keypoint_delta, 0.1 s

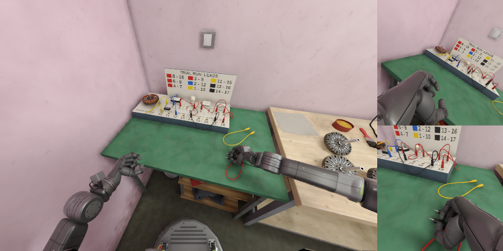R 226 604 353, -51 86 6, 23 7 97, 0, tips 18 34 106, 20 55 105, 6 43 74, -9 40 66, -21 39 59. L -197 497 272, 77 47 44, 50 0 -87, 11, tips 18 -28 106, 18 -66 108, 7 -43 74, -10 -40 66, -22 -39 59. Base. Head 0 45. Camera 1459, 0 71 71, 100 0 0

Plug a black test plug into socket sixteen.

R498513499499498489501500498t500496500i499499503m500500499r500500500l500500499 L500500500498500505503500497t500500500i500500500m500500500r500500500l500501500 B500500500 E500500
